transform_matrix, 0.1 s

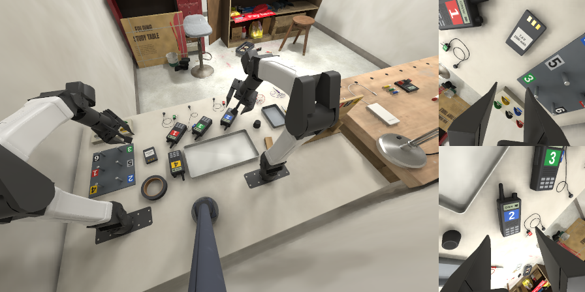R 368 -259 924, 37 16 -91, 54 76 35, 75. L 365 224 918, 30 -12 -95, -50 83 -26, 48. Camera -95 -22 1430, 49 -17 -85, -33 -94 0
right matrix: -0.753 0.542 0.373 0.368 0.627 0.763 0.158 -0.259 -0.199 0.353 -0.914 0.924; gripper: 0.075
left matrix: -0.813 -0.496 0.305 0.365 -0.549 0.828 -0.118 0.224 -0.194 -0.263 -0.945 0.918; gripper: 0.048

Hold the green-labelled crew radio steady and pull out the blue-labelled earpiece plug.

right matrix: -0.766 0.582 0.274 0.388 0.639 0.737 0.222 -0.225 -0.072 0.345 -0.936 0.917
left matrix: -0.832 -0.489 0.261 0.377 -0.535 0.832 -0.148 0.179 -0.145 -0.263 -0.954 0.914
